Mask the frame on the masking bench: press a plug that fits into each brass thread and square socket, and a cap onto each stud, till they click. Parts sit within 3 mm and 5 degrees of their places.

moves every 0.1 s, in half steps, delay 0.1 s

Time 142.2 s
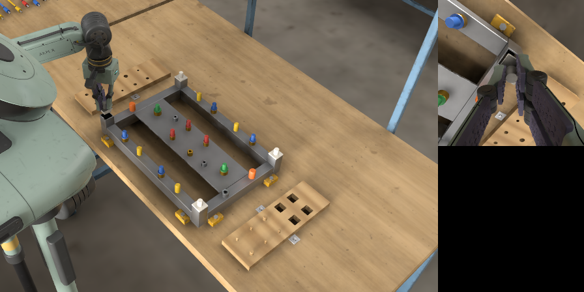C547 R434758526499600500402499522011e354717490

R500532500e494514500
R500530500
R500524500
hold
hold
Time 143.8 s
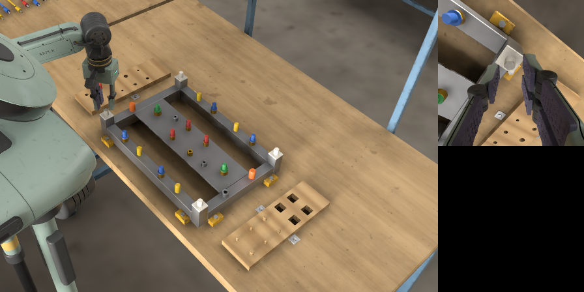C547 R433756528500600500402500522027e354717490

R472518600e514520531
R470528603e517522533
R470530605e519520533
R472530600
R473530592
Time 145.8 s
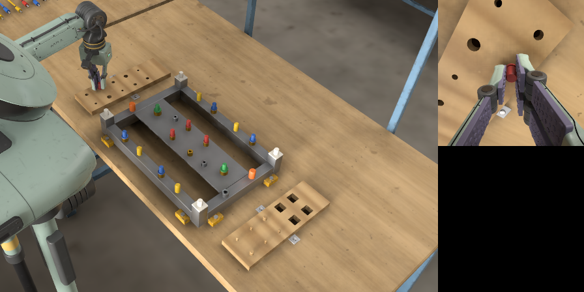C547 R421776570500600500402500522011e361730504

R500476500
R502450498
R517432485e510462497
R534432467e512456495
R556448447
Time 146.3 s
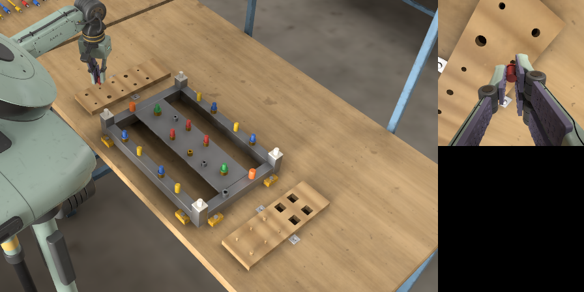C547 R422768569500600500402500522010e362726504

R571466432
R582482421e514480505
R582490421e517480507
R584492419e523478510
R584494419e529478514
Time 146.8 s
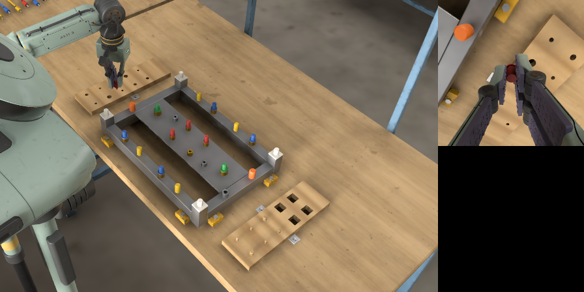C547 R440759552499600500402499522010e366718504

R584494421e533478517
R586492419e540474519
R586492419e548470520
R584494421e552476524
R584494421e561500539
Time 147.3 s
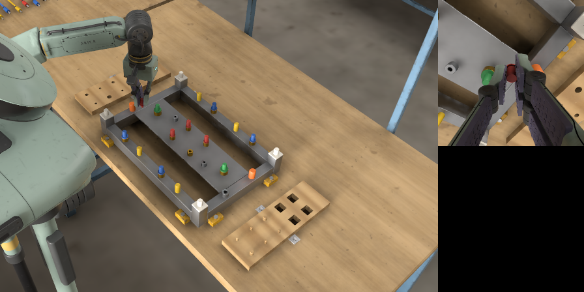C547 R461757531499600500402499522010e376711509

R584494419e569502541
R584494419e579504542
R584492421e587502537
R580496424
R575502430e586500525
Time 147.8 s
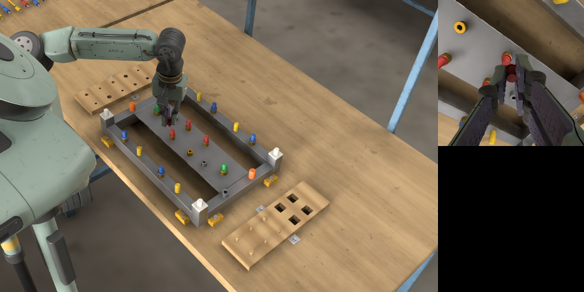C547 R483755510499600500402499522010e395710518

R556512445e570518527
R541522461e552522522
R521518482
R508506493
hold
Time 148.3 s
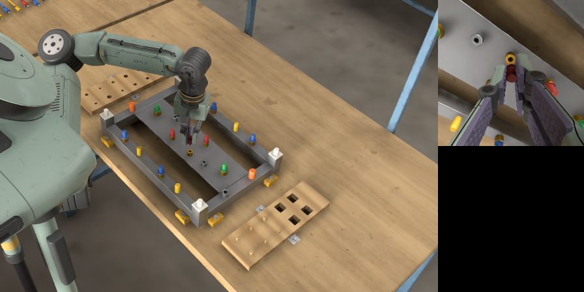C547 R496758498499600500402499522010e411712523

hold
hold
hold
R500520502
R500540502
R500546500
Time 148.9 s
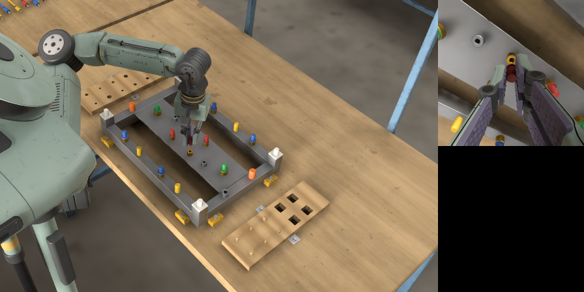C547 R496759498500600500402500522010e411713524

R500538500
R500532500
R500532500
R500526500
hold
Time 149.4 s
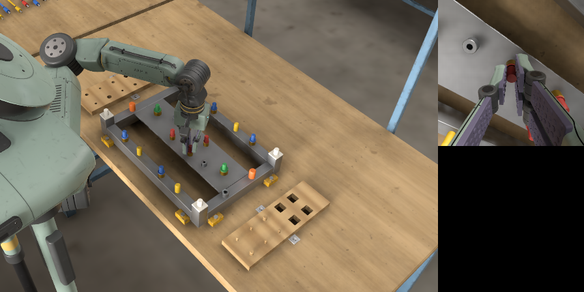C547 R496767498500600500402500522009e411716525

hold
R500512500
R500502500500502500512
R500500500
R500500500500500500500
hold
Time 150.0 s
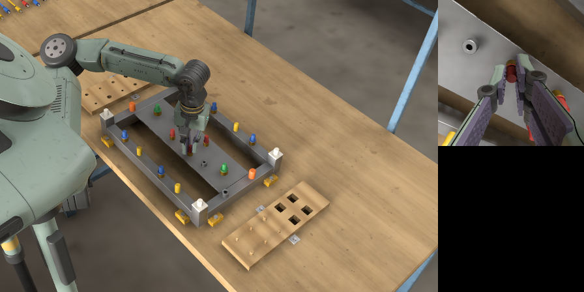C547 R496768498500600500403500523014e411717525

hold
hold
R500496500500500500509
R500474500e499482492
R500450498500500500538
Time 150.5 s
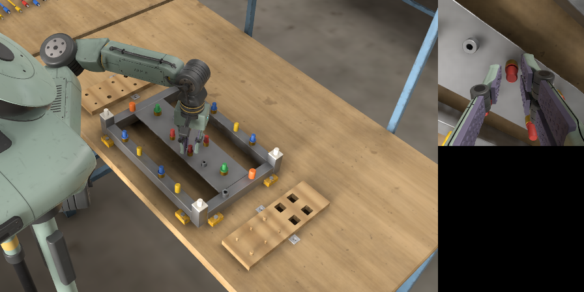C547 R496767498500600500403500522025e411717525

R496426494
R489414489
R474414478
R463422467e478462478
R459442465
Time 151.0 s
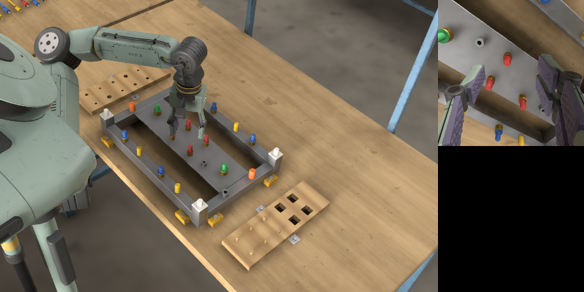C547 R493747494500600500403500522060e410709522

R466462471
R481482483
R493494492
hold
hold
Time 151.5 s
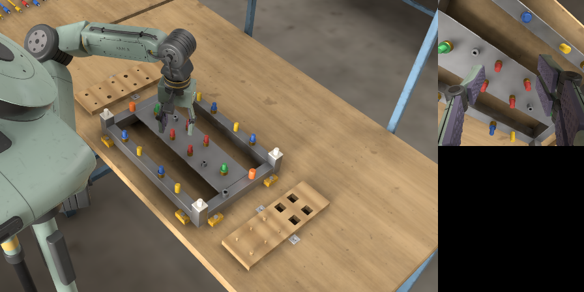C547 R487740489500600500402500522060e405704518

hold
hold
hold
hold
hold
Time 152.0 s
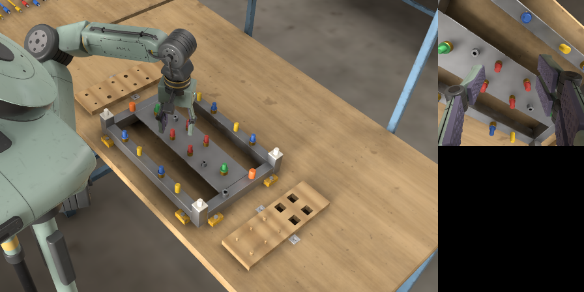C547 R487740489500600500403500522060e405704518

hold
hold
hold
hold
hold
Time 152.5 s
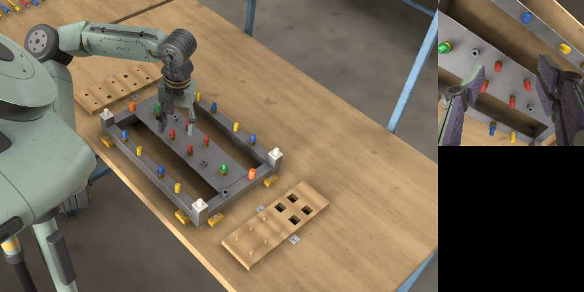C547 R487740489500600500403500522060e405704518

done
